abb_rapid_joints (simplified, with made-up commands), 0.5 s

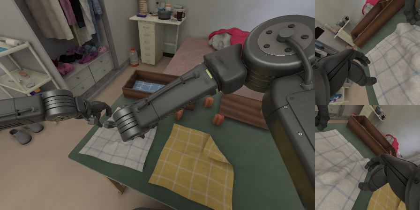R joints 113 -3 -113 114 72 -81 130, 402 79 59, 0 0 -100, 98 -19 0, 43, tips 13 12 104, 20 67 105, 5 67 105, -8 34 56, -18 33 50. L joints 116 78 -125 135 56 -56 57, 435 253 59, 0 0 -100, -98 20 0, 43, tips 13 -12 105, 20 -67 106, 5 -67 105, -8 -34 55, -18 -33 50. Torso joints 569. Base. Camera 133 9 480, 69 6 -72, 9 -100 0
T_ROB_R: MoveAbsJ [113.5,-3.2,-113.3,113.5,72.0,-80.8,130.2], v10, fine, tool0;
T_ROB_R: g_MoveTo 42.7;
T_ROB_R: Set_thumb [12.6,11.6,104.2];
T_ROB_R: Set_index [19.9,66.9,105.1];
T_ROB_R: Set_middle [5.4,66.9,105.3];
T_ROB_R: Set_ring [-8.0,33.8,55.7];
T_ROB_R: Set_little [-17.6,32.7,49.9];
T_ROB_L: MoveAbsJ [115.9,77.6,-125.1,135.3,55.7,-55.6,57.2], v10, fine, tool0;
T_ROB_L: g_MoveTo 42.6;
T_ROB_L: Set_thumb [12.9,-11.8,104.5];
T_ROB_L: Set_index [19.9,-66.7,105.6];
T_ROB_L: Set_middle [5.3,-67.2,105.1];
T_ROB_L: Set_ring [-8.2,-34.2,55.0];
T_ROB_L: Set_little [-17.8,-32.7,49.8];
Set_torso [568.7];
Set_base [0.0,0.0,0.0];

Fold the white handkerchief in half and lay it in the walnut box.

T_ROB_R: MoveAbsJ [106.5,-4.9,-118.2,112.5,63.9,-80.1,134.0], v100, fine, tool0;
T_ROB_R: g_MoveTo 42.9;
T_ROB_R: Set_thumb [12.7,11.4,104.2];
T_ROB_R: Set_index [19.9,66.9,105.0];
T_ROB_R: Set_middle [5.4,66.8,105.2];
T_ROB_R: Set_ring [-8.0,33.8,55.0];
T_ROB_R: Set_little [-17.4,32.7,50.1];
T_ROB_L: MoveAbsJ [103.0,76.0,-123.0,133.6,43.4,-51.7,63.9], v150, fine, tool0;
T_ROB_L: g_MoveTo 42.3;
T_ROB_L: Set_thumb [13.0,-11.6,104.5];
T_ROB_L: Set_index [19.9,-66.9,105.6];
T_ROB_L: Set_middle [5.2,-67.3,105.0];
T_ROB_L: Set_ring [-8.3,-34.4,54.7];
T_ROB_L: Set_little [-18.1,-33.1,49.8];
Set_torso [570.6];
Set_base [-0.1,-0.1,0.0];
